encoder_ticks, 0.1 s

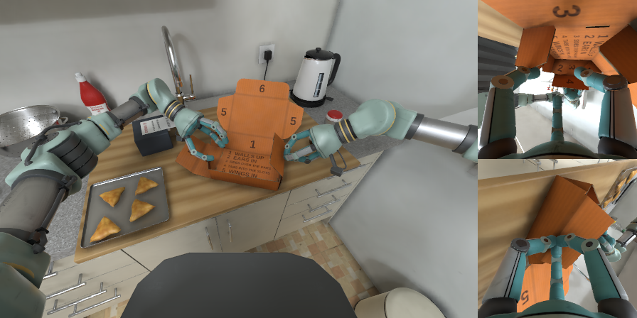R joints 88 57 -96 105 -72 51 118, 508 -146 109, 13 74 -66, 12 65 75, 0, tips 0 -9 143, 6 1 142, -6 1 141. L joints 76 27 -74 59 -81 108 4, 535 62 119, -40 -76 -51, 86 -12 -50, 62, tips 0 39 147, 33 -20 147, -34 -19 147. Torso joints 402. Base. Head 0 47. Camera 107 -1 526, 68 0 -73, 0 -100 0
3050,2691,952,3237,1226,2631,3393,0,0,-9,143,6,1,142,-6,1,141,2911,2356,1208,2723,1130,3274,2089,62,0,39,147,33,-20,147,-34,-19,147,402,0,0,2048,2048,2582

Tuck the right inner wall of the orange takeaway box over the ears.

3050,2691,952,3238,1225,2630,3394,3,0,-13,144,10,4,144,-10,4,144,2907,2358,1212,2723,1131,3266,2090,41,0,26,143,17,-10,141,-18,-10,141,402,0,0,2048,2046,2581
